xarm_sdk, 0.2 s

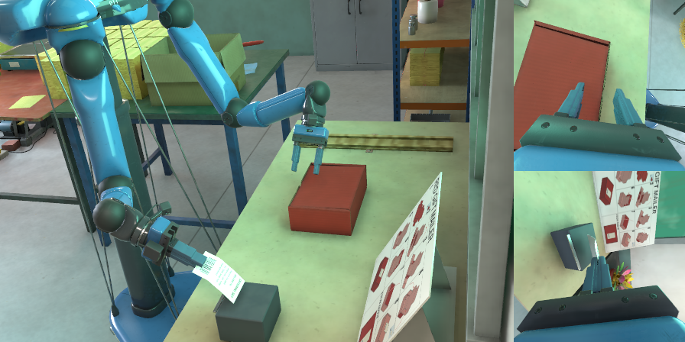R 529 -474 168, 87 14 -47, 47 7 88, 0. L 556 49 125, 0 -58 -81, -98 -14 10, 54. Base. Camera 1198 -1287 925, -46 76 -47, 88 45 -12
right.set_servo_cartesian([529.5, -474.2, 168.5, 118.1, 0.0, 99.1])
right.set_gripper_position(2)
left.set_servo_cartesian([555.8, 49.3, 124.8, 172.9, -34.9, -77.6])
left.set_gripper_position(490)
base.move(0.0, 0.0, 0.0)

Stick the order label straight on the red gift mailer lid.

right.set_servo_cartesian([528.3, -474.3, 174.1, 118.0, -0.1, 99.2])
right.set_gripper_position(0)
left.set_servo_cartesian([556.0, 49.2, 124.6, 172.9, -34.9, -77.6])
base.move(0.0, -0.1, 0.0)
